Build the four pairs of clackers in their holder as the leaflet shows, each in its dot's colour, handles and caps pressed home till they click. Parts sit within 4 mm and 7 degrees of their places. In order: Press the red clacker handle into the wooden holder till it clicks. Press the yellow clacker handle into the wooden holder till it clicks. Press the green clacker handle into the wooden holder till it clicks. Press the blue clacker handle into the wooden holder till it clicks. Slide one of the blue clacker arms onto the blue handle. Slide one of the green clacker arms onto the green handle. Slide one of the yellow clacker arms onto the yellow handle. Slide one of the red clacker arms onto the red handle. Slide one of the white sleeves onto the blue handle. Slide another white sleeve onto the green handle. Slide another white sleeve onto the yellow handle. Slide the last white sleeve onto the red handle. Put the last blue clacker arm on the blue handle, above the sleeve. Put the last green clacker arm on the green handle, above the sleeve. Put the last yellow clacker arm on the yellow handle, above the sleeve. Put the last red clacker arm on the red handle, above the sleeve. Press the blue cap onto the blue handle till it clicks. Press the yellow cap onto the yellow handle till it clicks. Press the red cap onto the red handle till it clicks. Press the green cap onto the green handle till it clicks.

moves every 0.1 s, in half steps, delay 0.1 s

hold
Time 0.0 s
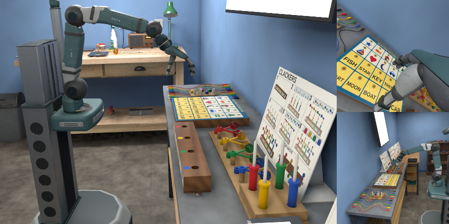C519 R512587641500600500600500494096t515488623i524605624m506606625e396519645

hold
Ri501500500
Ri502500500m501500500
Rm502500500
Rm502500500
hold
Ri501500500
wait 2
R500496500
R500486500e500486500
R500472500e500470500
R500460500e500460500
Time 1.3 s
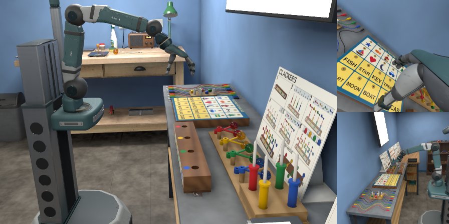C519 R512585641500600500600500494096t515488623i524605624m506606625e396518645

R500452500e500458500
R500448500e498458501
R500454500e500458500
R500456500e500458500
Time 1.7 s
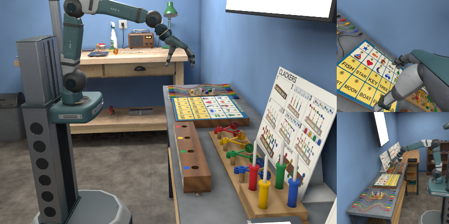C519 R512574641500600500600500494096t515488623i524605624m506606625e396509645

R500456500e500458500
R500460500e500458500
R500460500e500458500
R500458500e500458500
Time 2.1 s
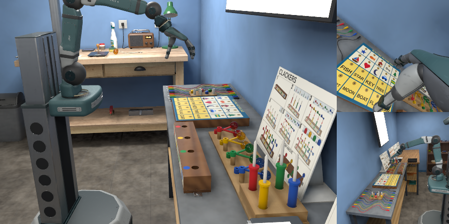C519 R512566641500600500600500494096t515488623i524605624m506606625e396500645

R500458500e500458500
R500460500e500458500
R500460500e500458500
R499460498e500458500
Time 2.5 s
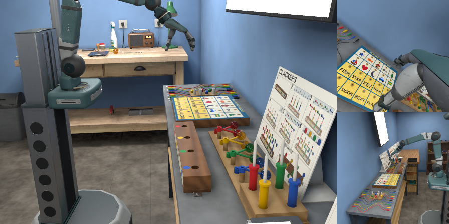C519 R512557641500600500600500494096t515488623i524605624m506606625e396491645

R499466498e502458499
R500480500e502468499
hold
hold
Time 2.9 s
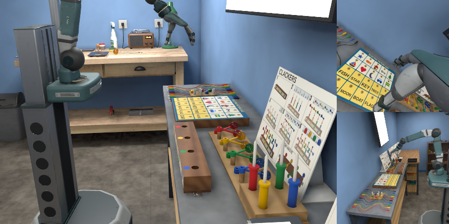C519 R512551640500600500600500494096t515488623i524605624m506606625e396483645

hold
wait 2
B500500499
B500500494
B500500486
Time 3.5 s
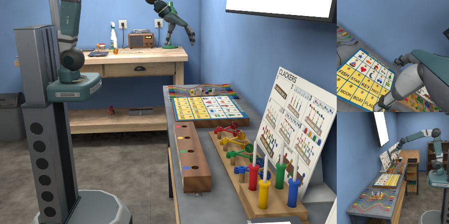C519 R512551640500600500600500494096t515488623i524605624m506606625e396483645

B500500477
R499500498 B500500469
B500500461
B500500453
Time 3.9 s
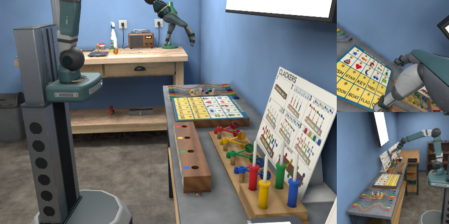C519 R511551632500600500599500487096t515488623i524605624m506606625e396483643

R501500497 B500500446
B500500440
B500500435
B500500430
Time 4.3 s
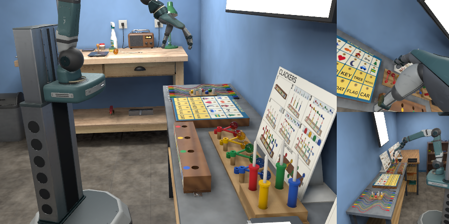C519 R507551610500600500596500472096t515488623i524605624m506606625e395483639

B500500425
B500500421
B500500419
R498498499 B500500417
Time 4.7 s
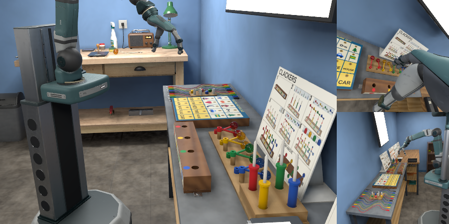C519 R496551581500600500588500452096t515488623i524605624m506606625e393483634

B500500416
B500500416
B500500416
B500500418
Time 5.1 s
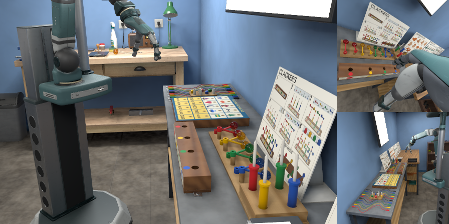C519 R476551552500600500573500432096t515488623i524605624m506606625e389483629

B500500419
B500500423
B500500427
R500500500 B500500432
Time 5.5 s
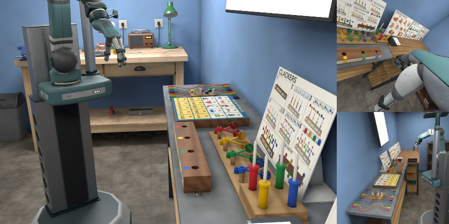C519 R451551530500600500555500416096t515488623i524605624m506606625e385483625

B500500438
B500500444
R500500500 B500500451
B500500458
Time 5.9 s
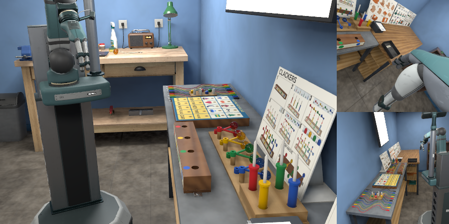C519 R427551517500600500538500407096t515488623i524605624m506606625e380483623

B500500466
R500500500 B500500474
B500500482
R502500502 B500500490
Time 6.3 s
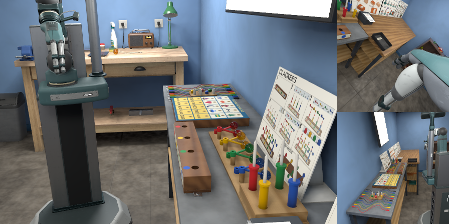C519 R413551512500600500528500404096t515488623i524605624m506606625e378483622

B502500497
B508500500
B517500501
B526500501
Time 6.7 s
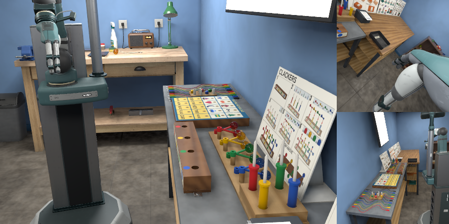C519 R411551510500600500526500403096t515488623i524605624m506606625e378483621

B534500501
B542500500
B549500500
B555500500
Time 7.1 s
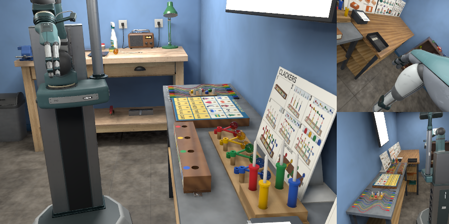C519 R415551497500600500526500404096t515488623i524605624m506606625e381483607

B560500501
B565500500
B568500500
B571500500
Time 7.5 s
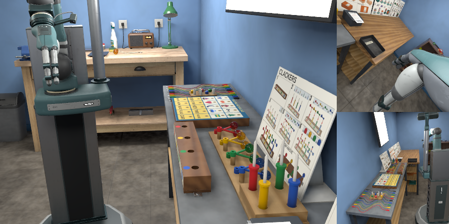C519 R422551472500600500526500404096t515488623i524605624m506606625e388483583

B572500501
B572500500
B570500500
B567500500
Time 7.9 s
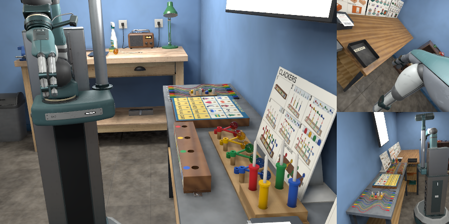C519 R430551443500600500526500404096t515488623i524605624m506606625e396483554

B564500500
B560500500
B554500500
B547500501
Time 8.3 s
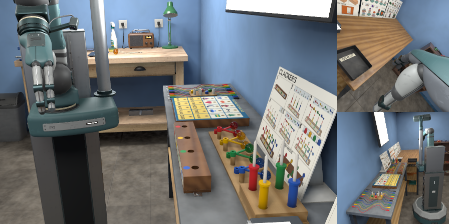C519 R438551416500600500526500404096t515488623i524605624m506606625e404483527

B540500501
B532500500
B524500500
B515500500
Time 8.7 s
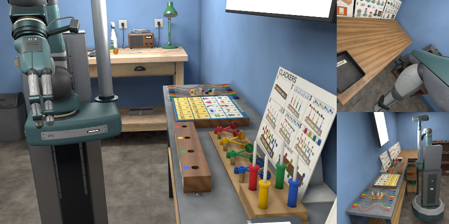C519 R443551399500600500527500404096t515488623i524605624m506606625e408483510

B506500501
B501500508
B499500522
B500500538
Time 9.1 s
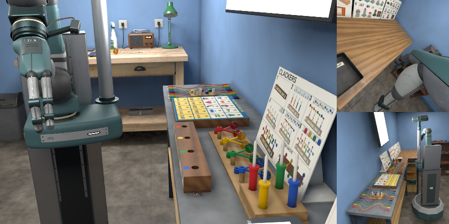C519 R444551396500600500527500404096t515488623i524605624m506606625e410483506

R502500500 B500500551
B500500562
B500500569
R502500502 B500500572
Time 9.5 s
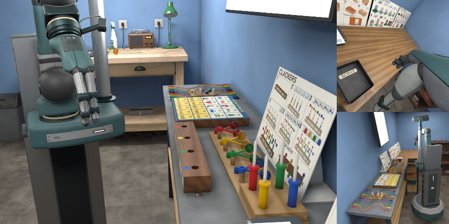C519 R463551403500600500541500409096t515488623i524605624m506606625e413483507

R502500500 B500500571
B500500566
B500500559
B500500547
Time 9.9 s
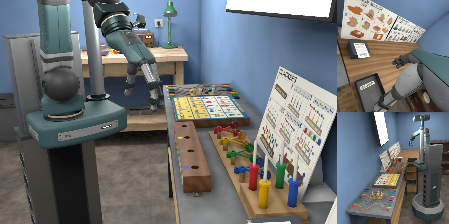C519 R489551419500600500559500419096t515488623i524605624m506606625e417483510

B500500533
R498500499 B500500517
R499500497
R499500497
